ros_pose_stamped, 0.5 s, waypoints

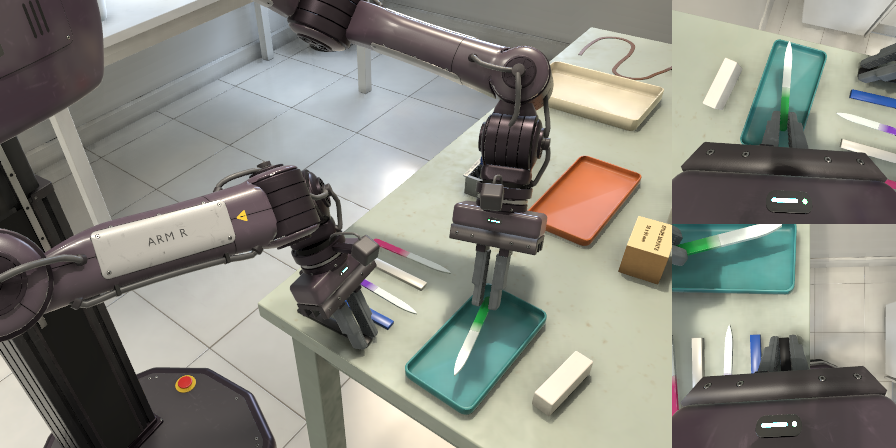R 449 154 16, 43 -1 -90, -4 -100 0, 15. L 576 264 53, 13 -49 -86, -99 -9 -10, 11. Camera 743 -287 655, -45 62 -64, 83 55 -6
right_pose: {position: {x: 0.4493, y: 0.1544, z: 0.0164}, orientation: {x: 0.976, y: -0.021, z: 0.218, w: 0.003}}
right_gripper: {position: 0.0148}
left_pose: {position: {x: 0.5760, y: 0.2636, z: 0.0534}, orientation: {x: 0.702, y: -0.662, z: 0.224, w: 0.138}}
left_gripper: {position: 0.0110}

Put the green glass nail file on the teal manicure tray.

right_pose: {position: {x: 0.4493, y: 0.1542, z: 0.0155}, orientation: {x: 0.976, y: -0.021, z: 0.218, w: 0.002}}
right_gripper: {position: 0.0093}
left_pose: {position: {x: 0.5754, y: 0.2627, z: 0.0334}, orientation: {x: 0.698, y: -0.664, z: 0.226, w: 0.143}}
left_gripper: {position: 0.0061}
